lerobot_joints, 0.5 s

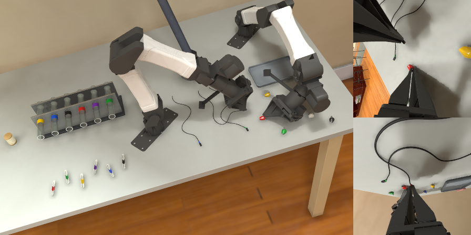R joints 44 -10 140 10 91 -1, 293 -79 36, 47 44 -77, -70 72 -2, 5. L joints 33 56 56 68 50 19, 368 -46 20, -35 -54 -76, 13 78 -61, 4. Camera 829 -808 1126, -50 40 -77, 76 62 -17
{"right_j1.pos": 43.9, "right_j2.pos": -10.0, "right_j3.pos": 140.4, "right_j4.pos": 10.0, "right_j5.pos": 90.6, "right_j6.pos": -0.8, "right_grip.pos": 7, "left_j1.pos": 33.3, "left_j2.pos": 56.1, "left_j3.pos": 56.1, "left_j4.pos": 67.6, "left_j5.pos": 49.9, "left_j6.pos": 18.7, "left_grip.pos": 5}

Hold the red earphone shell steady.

{"right_j1.pos": 43.9, "right_j2.pos": -10.0, "right_j3.pos": 140.4, "right_j4.pos": 10.0, "right_j5.pos": 90.6, "right_j6.pos": -0.8, "right_grip.pos": 0, "left_j1.pos": 33.3, "left_j2.pos": 53.9, "left_j3.pos": 59.1, "left_j4.pos": 66.5, "left_j5.pos": 50.3, "left_j6.pos": 19.9, "left_grip.pos": 0}
